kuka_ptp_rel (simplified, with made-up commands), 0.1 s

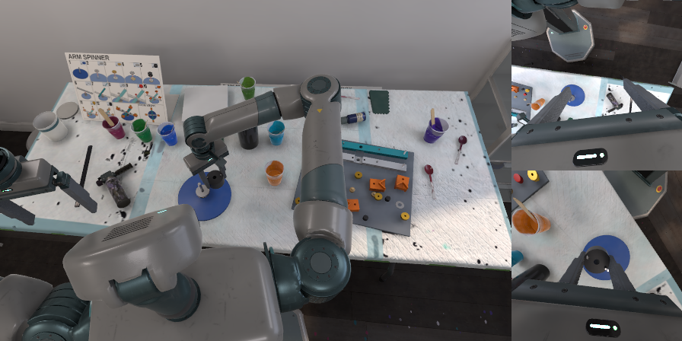R joints 92 21 -101 114 88 -80 68, 500 -33 167, -1 -1 -100, -42 91 0, 54. L joints 139 60 -90 137 -42 100 -99, 303 277 484, 0 0 -100, 0 100 0, 128. Torso joints 725. Base. Camera -55 -139 1098, 51 -3 -86, -18 -98 -7

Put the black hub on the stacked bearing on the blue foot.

R: PTP_REL {A1 -0.44, A2 -1.74, A3 -0.32, A4 -2.38, A5 -0.09, A6 0.43, A7 -0.59}
R: GRIP(43.8)
L: PTP_REL {A1 0.08, A2 -0.08, A3 0.04, A4 -0.14, A5 0.11, A6 0.08, A7 -0.01}
SET_torso({t1 -1.0})
